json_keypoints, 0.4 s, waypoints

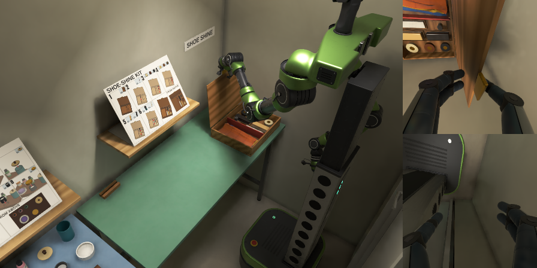R -16 -212 753, -18 -22 -96, 31 -94 16, 100, tips 0 -59 146, 12 58 147, -12 58 147. L 681 -192 1218, 21 -46 -86, 98 3 22, 23, tips 0 22 147, 12 -18 147, -12 -18 147. Base. Camera -301 1261 2240, 48 -59 -66, -77 -63 0
{"right": {"points": [6.1, -185.1, 867.4, -34.1, -156.0, 742.9, 3.0, -268.1, 762.1], "thumb": [0.0, -59.0, 145.9], "index": [11.5, 58.0, 147.1], "middle": [-11.5, 57.5, 146.9]}, "left": {"points": [656.7, -136.1, 1321.3, 702.3, -191.0, 1222.5, 660.5, -192.3, 1213.3], "thumb": [0.0, 22.0, 146.9], "index": [11.5, -18.1, 147.4], "middle": [-11.5, -17.8, 147.2]}, "base": [0.0, 0.0, 0.000]}

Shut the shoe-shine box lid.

{"right": {"points": [6.2, -185.3, 867.4, -34.0, -156.1, 742.9, 3.1, -268.2, 762.1], "thumb": [0.0, -59.2, 145.9], "index": [11.5, 58.4, 147.0], "middle": [-11.5, 57.4, 146.8]}, "left": {"points": [584.1, -139.4, 1316.6, 638.3, -194.0, 1222.2, 599.3, -195.2, 1209.5], "thumb": [0.0, 21.5, 146.2], "index": [11.5, -18.1, 147.2], "middle": [-11.5, -17.3, 146.7]}}
